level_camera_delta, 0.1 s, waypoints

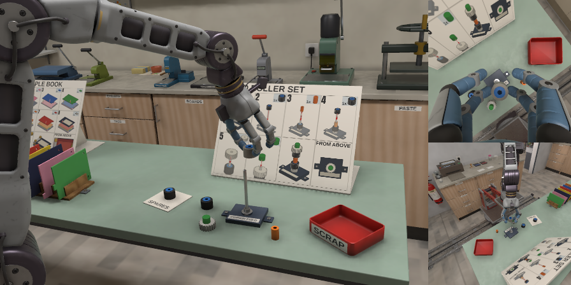R 70 352 904, 31 93 20, 54 0 -84, 43, tips 19 -29 146, 18 30 146, -18 21 147, -18 -21 147. Camera 552, -3 35 93, 100 8 0

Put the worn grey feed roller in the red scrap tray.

R570510470500500500499t500500500i500500500m500483493r500516494
